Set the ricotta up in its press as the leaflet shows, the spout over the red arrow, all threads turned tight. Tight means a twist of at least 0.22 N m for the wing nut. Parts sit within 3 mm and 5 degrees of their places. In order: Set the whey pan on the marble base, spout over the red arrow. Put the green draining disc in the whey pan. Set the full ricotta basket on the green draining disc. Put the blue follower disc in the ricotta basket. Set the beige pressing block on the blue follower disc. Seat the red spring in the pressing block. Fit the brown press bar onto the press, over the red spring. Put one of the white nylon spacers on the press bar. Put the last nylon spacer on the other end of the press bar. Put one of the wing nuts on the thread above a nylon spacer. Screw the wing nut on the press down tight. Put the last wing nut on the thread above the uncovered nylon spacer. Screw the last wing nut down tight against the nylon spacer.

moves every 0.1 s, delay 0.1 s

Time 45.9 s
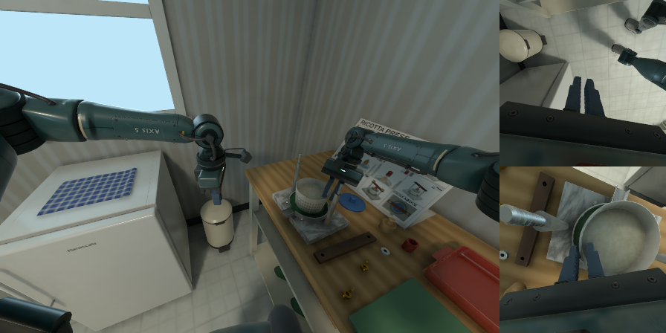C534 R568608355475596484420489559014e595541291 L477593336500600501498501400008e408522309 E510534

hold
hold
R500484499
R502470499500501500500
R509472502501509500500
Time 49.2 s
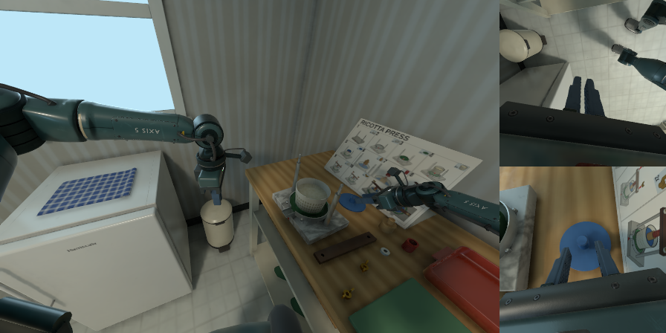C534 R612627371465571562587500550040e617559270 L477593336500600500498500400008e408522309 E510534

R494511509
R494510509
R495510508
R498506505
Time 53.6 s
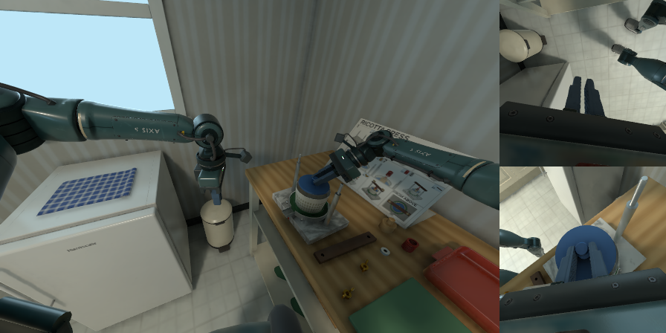C534 R557598363430571508512501599021e603547285 L477593336500600500498500400008e408521309 E510534

R500507500
R499506500
R499509500
R500513500
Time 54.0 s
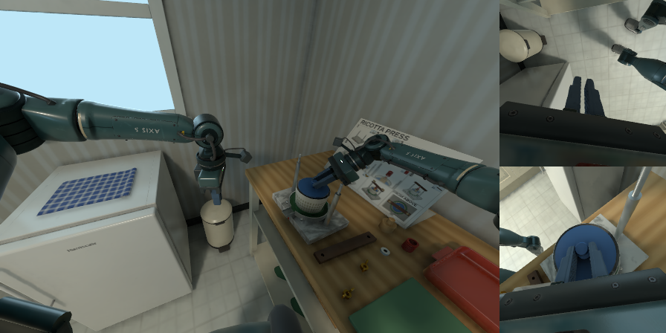C534 R557601363430571508512501599021e602549286 L477593336500600500498500400008e408521309 E510534

R500514500
R500512500
R500506500
R501502500
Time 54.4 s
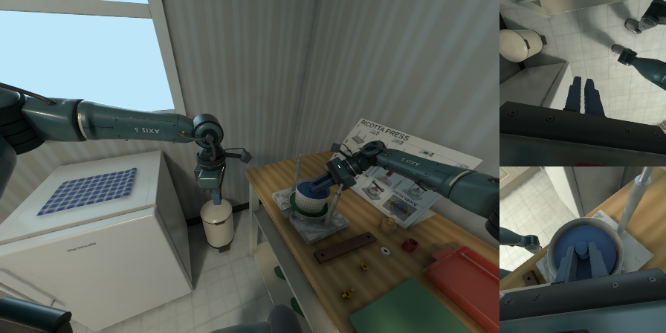C534 R557606363430571508512501599021e602551286 L477593336500600500498500400008e408521309 E510534

hold
hold
R500500500
R500500500500500500510
R500500500500500500509
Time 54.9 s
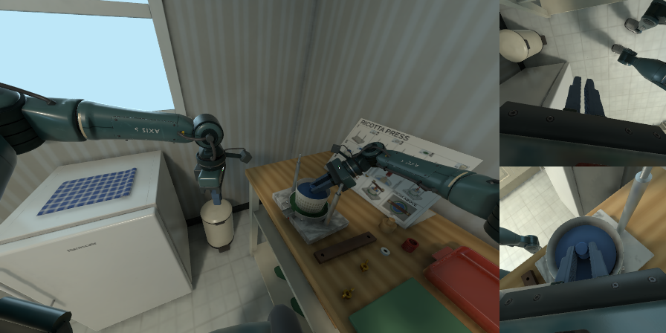C534 R557606363430571508512501599025e602551286 L477593336500600500498500400008e408521309 E510534

hold
hold
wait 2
R500483500e502487500
R502468499500500499500
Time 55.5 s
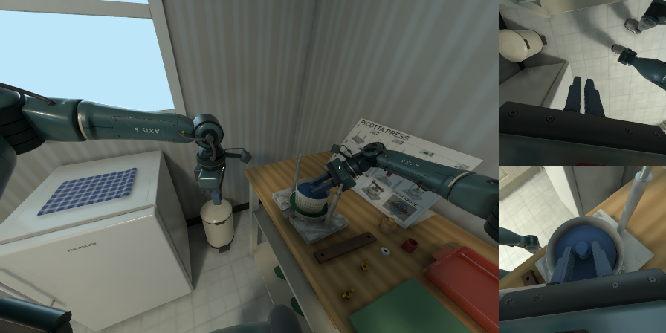C534 R557604363430571508512501599030e602550286 L477593336500600500498500400008e408521308 E510534

R515470496500499495500
R529486491500499491532
R542501488500499487500
R548511486500498484500
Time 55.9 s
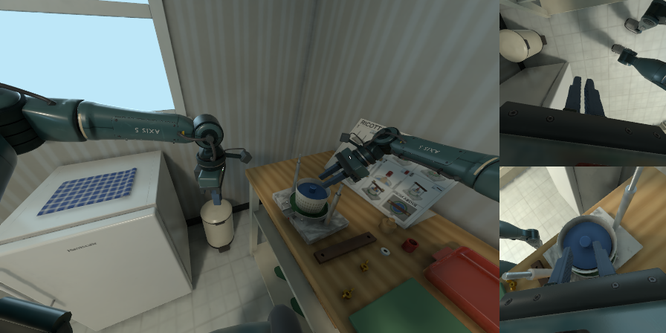C534 R568597360438578507511499599043e607542282 L477593336500600500498500400008e408521309 E510534

R551517485499498482500
R551518486499498482500
R551518486499498483500
R551518486499497483500e508494490
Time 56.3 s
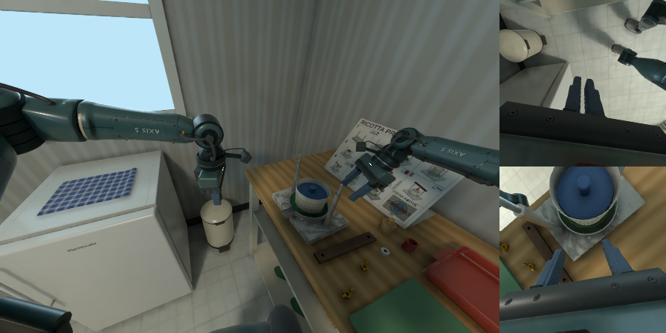C534 R589604354460591504507499600062e612540278 L477593336500600500498500400008e408521309 E510534

R552518485499498482500e508493491
R552517485499498482500e508495491
R552517485499498483500e508498491
R550516486499498483500e507500493
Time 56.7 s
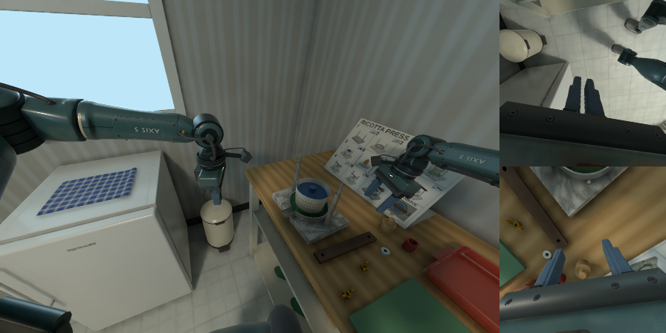C534 R611611347483599502503499600062e615538274 L477593336500600501498501400008e408521309 E510534

R543513489499498485500e505500493
R531510491499498489500e503499496
R518505495499499494500
hold
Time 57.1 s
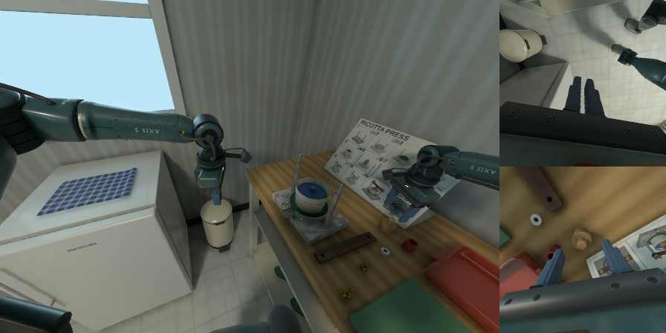C534 R624615343499600500501500600062e617538272 L477593336500600500498500400008e408521309 E510534

hold
hold
hold
R500511499
R501521499
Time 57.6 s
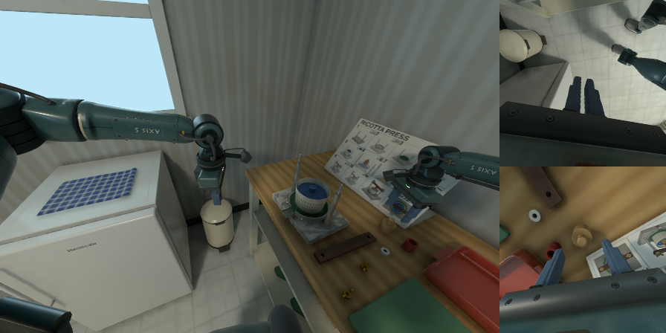C534 R625615343500600500501500600062e616539272 L477593336500600500498500400008e408521309 E510534

R501524499
R500520500
R500517500
R500516500
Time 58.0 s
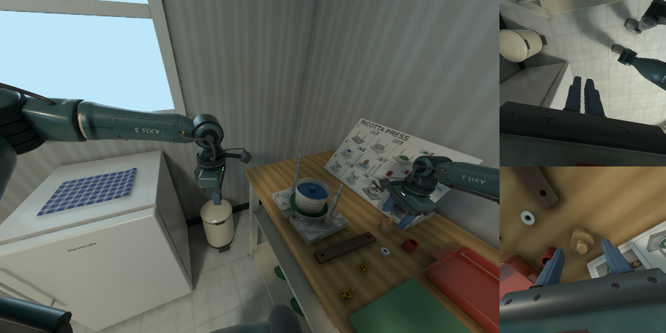C534 R625625343500600499501501600062e616543273 L477593336500600500498500400008e408521309 E510534

R500516500
R500515500
R500515500
R500514500
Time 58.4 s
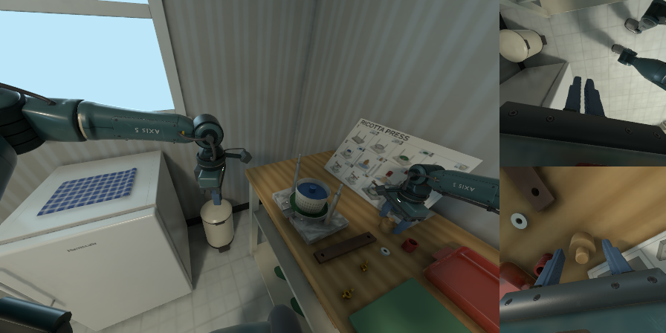C534 R625631343500600500501500600062e614547275 L477593336500600500498500400008e408521309 E510534

R500509500
hold
hold
hold
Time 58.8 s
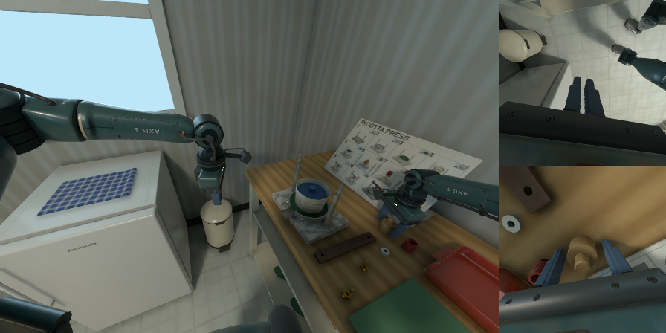C534 R625634343500600500501500600062e614548275 L477593336500600500498500400008e408521309 E510534

R500500500500500500460
R500500500500500500460
R500500500500500500460
R500500500500500500460
R500500500500500500460
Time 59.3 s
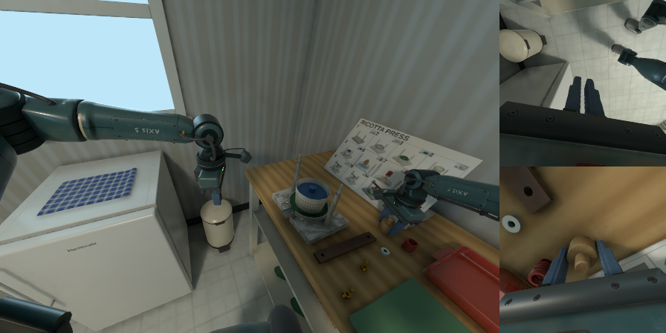C534 R625634343500600500501500600041e614548275 L477593336500600500498500400008e408521309 E510534

R500500500500500500490
R500500500500500500490
R500500500500500500490
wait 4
R500491500
R500479500
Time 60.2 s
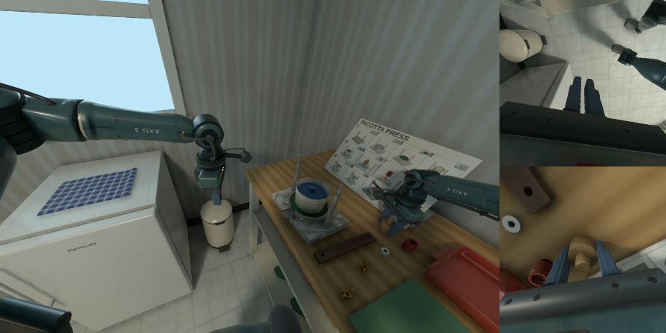C534 R625633343500600499501501600040e614548275 L477593336500600500498500400008e408521309 E510534

R500464500500498500500
R498454499500495500500
R491449502500490500500
R481451505500485500500e499474498
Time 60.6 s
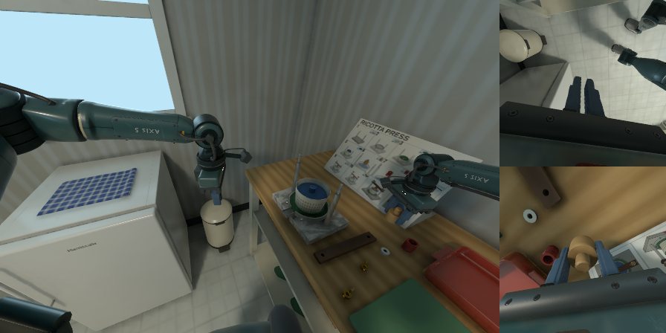C534 R623616343500600500493500600040e617539271 L477593336500600500498500400008e408521309 E510534

R467459509500481500500e493477506
R457470512500481500500
R450481514500481500500
R447489516500481500500
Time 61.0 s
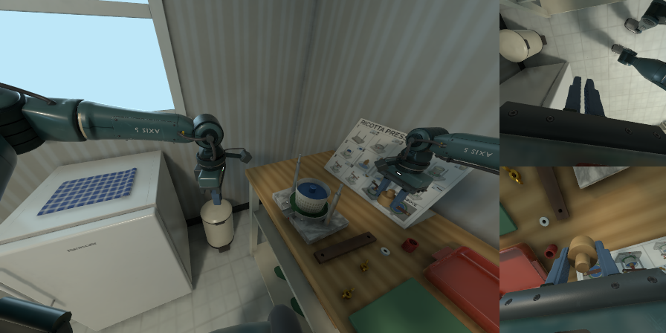C534 R607602348500600500467500594040e613531275 L477593336500600500498500400008e408521309 E510534

R446493516500481500500
R446494516500482500500
R446493515500482500500
R445493516500481500500e469496522
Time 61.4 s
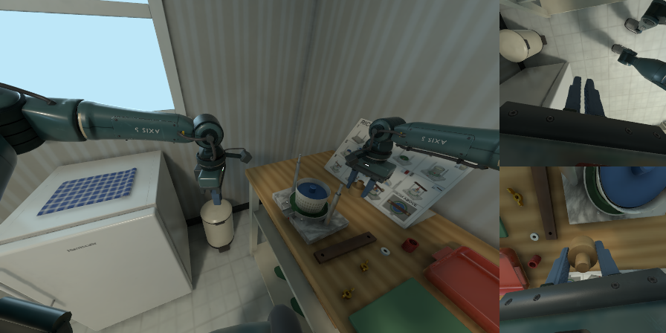C534 R584599355500600500443500582040e603530284 L477593336500600500498500400008e408521309 E510534

R446493516500481500500e466496522
R447493516500482500500
R455494513500485500500
R465496510501488500500
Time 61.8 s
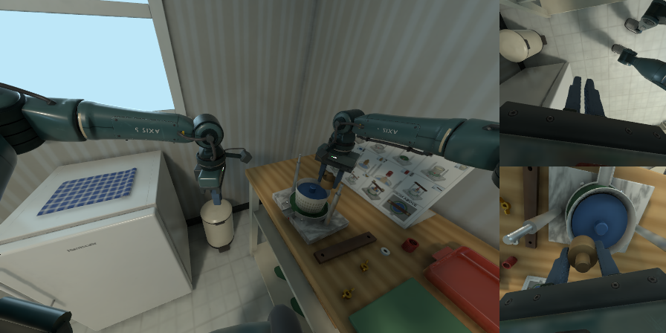C534 R563596362500600500424500565040e589530292 L477593336500600501498501400008e408521309 E510534

R481498505500493500500
R493499502
hold
hold
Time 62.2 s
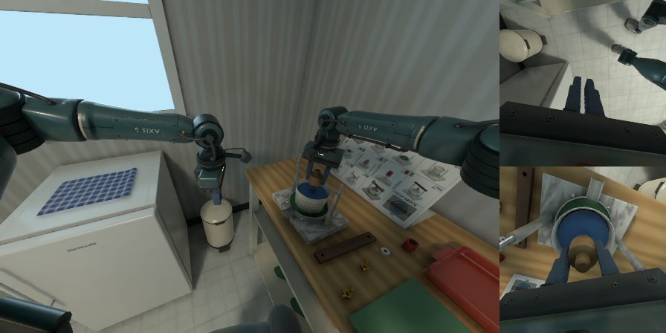C534 R558596363500600500420500560040e585530294 L477593336500600500498500400008e408521309 E510534

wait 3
R500506501
R500512501
R500513501
R500509500
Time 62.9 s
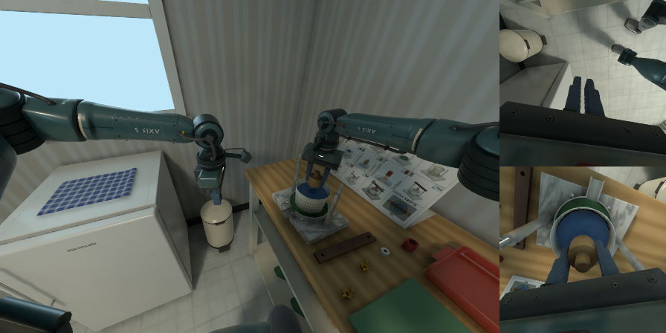C534 R558599363500600500420500560040e585532295 L477593336500600500498500400008e408521309 E510534

R500507500
R500506500
hold
R500501500
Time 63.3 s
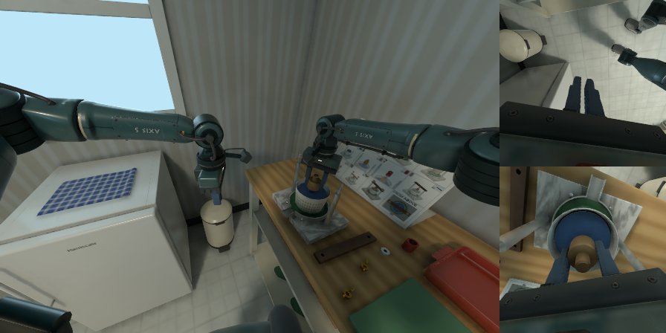C534 R558602364500600500420500560040e585533295 L477593336500600500498500400008e408521309 E510534

hold
hold
R500506500
R500512500
R500514500
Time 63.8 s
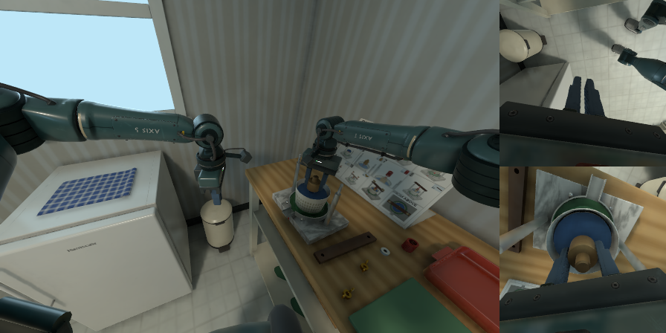C534 R558604364500600500420500560040e585534295 L477593336500600500498500400008e408521309 E510534

R500510500
R500505500
hold
hold
R500501500
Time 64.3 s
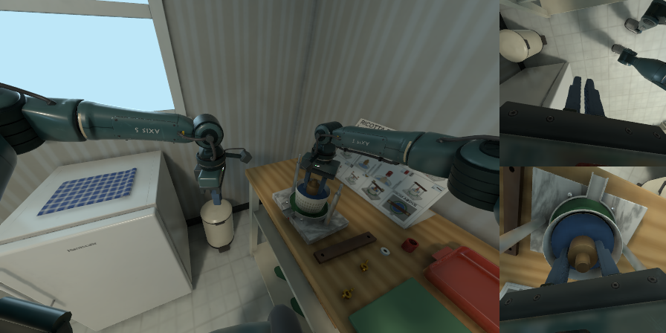C534 R558606364500600500420500560040e585536295 L477593336500600501498501400008e408521309 E510534

R500500500500500500514
hold
hold
hold
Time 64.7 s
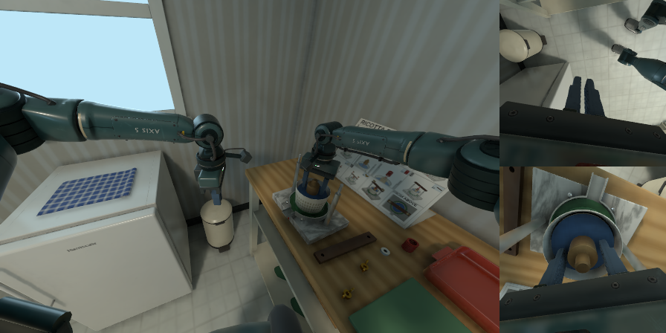C534 R558606363500600500420500560054e585536295 L477593336500600500498500400008e408521309 E510534

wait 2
R500482500
R501464499
R508459496500501500500
R517469491500502500496
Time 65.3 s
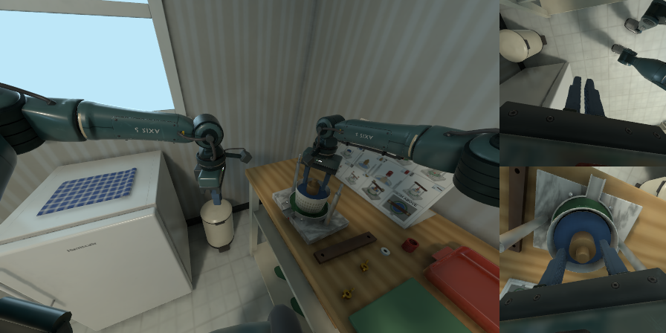C534 R558597363500600500420500560054e586530294 L477593336500600500498500400008e408521309 E510534

R530487485500504500500e527486483
R539503479500506500500
R544514477500507500500
R544517478500507500500
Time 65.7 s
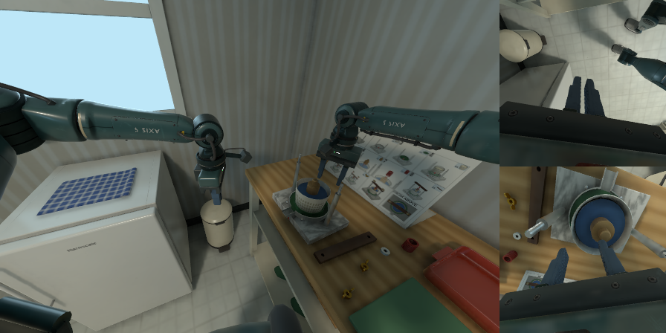C534 R571593356500600500424500565050e600527285 L477593336500600500498500400008e408521309 E510534

R543519478499507500500
R543520478499507500500
R543520478500507500500
R543519478500507500500e524504475
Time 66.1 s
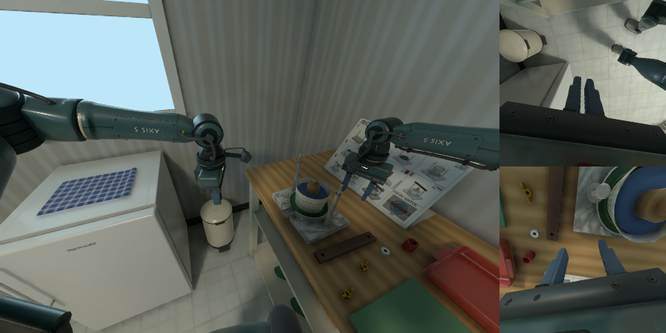C534 R589601347500600500431500573050e612530275 L477593336500600500498500400008e408521308 E510534

R543519478500507500500
R542518478500507500500
R542519478500507500500
R543519478500507500500
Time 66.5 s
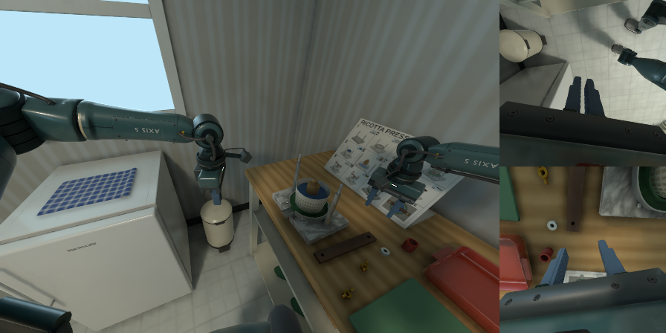C534 R607609337500600500439500579050e621533265 L477593336500600500498500400008e408521309 E510534

R543519478500508500500
R542519479500507500500
R535516482500506500500
R527512486500504500500
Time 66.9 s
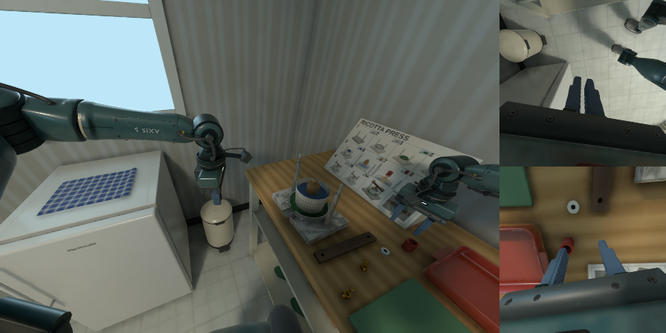C534 R625617328500600500448500585050e626538256 L477593336500600500498500400008e408521309 E510534

R515506493500502499500
hold
hold
R499500500
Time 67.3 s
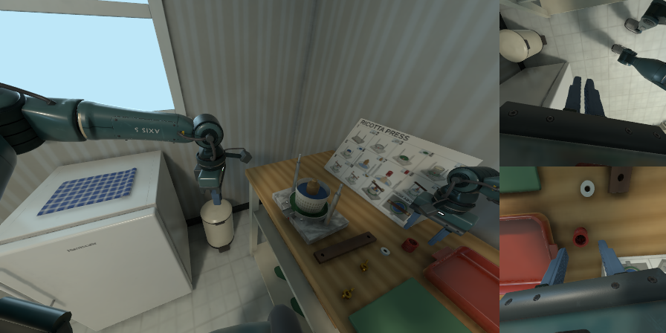C534 R630619325500600500450500587050e627538254 L477593336500600500498500400008e408521309 E510534

hold
hold
hold
R500510499
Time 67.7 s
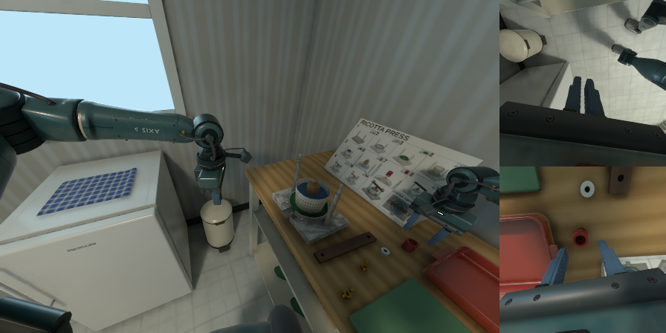C534 R630619325500600500450500587050e627538254 L477593336500600500498500400008e408521309 E510534

R500519497e499504503
R501522497e499506503
R501517499e499506503
R500516500e498505505
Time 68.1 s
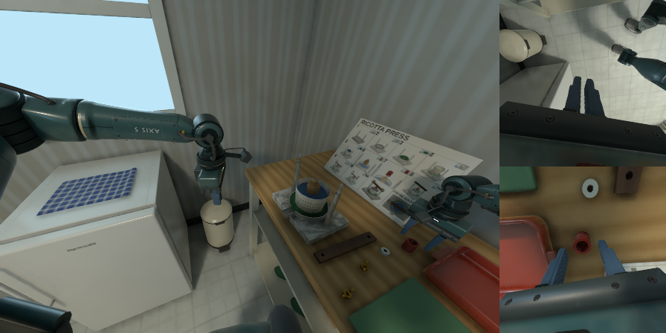C534 R630627324500600500450500587050e627541256 L477593336500600501498501400008e408521309 E510534

R499516500
R500516500
R500514500
R500508500
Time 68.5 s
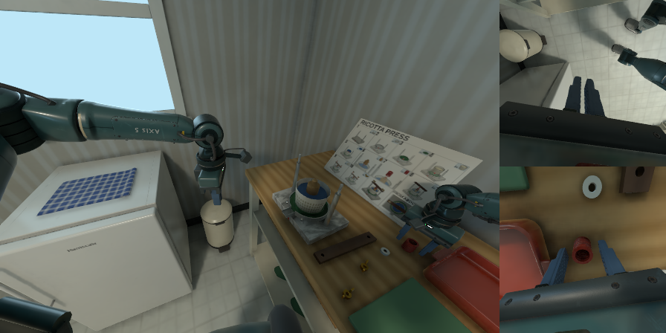C534 R630633324500600500450500587050e626543258 L477593336500600500498500400008e408521309 E510534

hold
R500500500
hold
R500500500500501501460
R500500500500501501460
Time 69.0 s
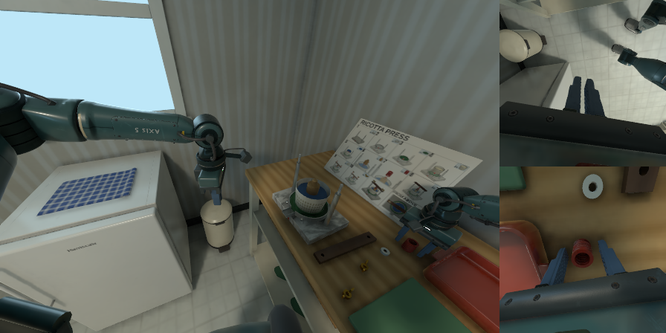C534 R630634324500600500450500587045e626544258 L477593336500600500498500400008e408521309 E510534

R500500500500500500460
R500500500500500500464
R500500500500500500500
hold
